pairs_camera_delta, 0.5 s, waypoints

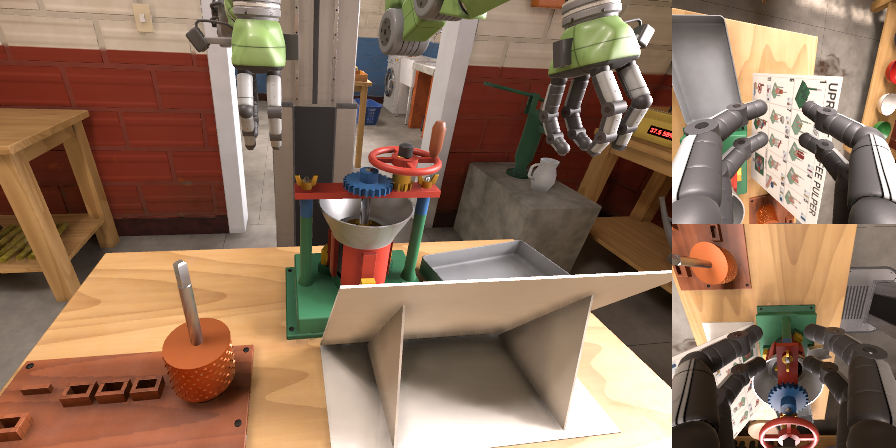R -108 -135 514, -5 87 50, -13 -50 86, 39, tips 18 -28 146, 18 28 146, -18 28 146, -18 -28 146. L 346 -111 466, 18 95 25, 19 22 -96, 33, tips 18 25 146, 18 -24 146, -18 -24 146, -18 24 146. Base. Camera 490, 5 -86 -50

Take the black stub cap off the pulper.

R: position x=-1 y=-1 z=+1 rotation rx=+0.2 ry=+0.0 rz=+0.1 grip=+1 thumb thumb_x=+0 thumb_y=+0 thumb_z=+0 index index_x=+0 index_y=+1 index_z=+0 middle middle_x=+0 middle_y=+1 middle_z=+0 ring ring_x=+0 ring_y=-1 ring_z=+0 | L: position x=-182 y=-63 z=+43 rotation rx=+15.4 ry=-2.0 rz=+13.7 grip=+1 thumb thumb_x=+0 thumb_y=-1 thumb_z=+0 index index_x=+0 index_y=+0 index_z=+0 middle middle_x=+0 middle_y=+0 middle_z=+0 ring ring_x=+0 ring_y=+0 ring_z=+0 | base forward=+0 left=+0 turn_left=+0.0
